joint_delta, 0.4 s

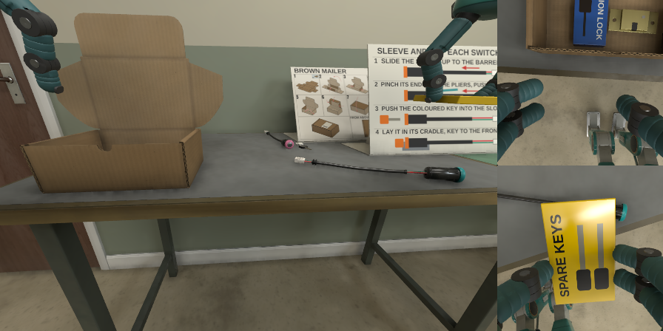R joints 96 98 -51 119 -78 94 -26, 444 -333 954, 9 -2 -100, -27 -96 -1, 49, tips 0 -31 145, 12 35 146, -12 35 146. L joints 123 94 -73 137 -81 85 -18, 412 236 965, 26 0 -97, 1 -100 0, 61, tips 0 40 145, 12 -39 146, -12 -39 146. Torso joints 379. Base. Head -4 20. Camera 188 -6 942, 94 -6 -34, -7 -100 0

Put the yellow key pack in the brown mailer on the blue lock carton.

R574374504584511538563485t500529489i500471492m500480496 L497500498501498498500501t500501500i500500500m500500500 T501 B500500500
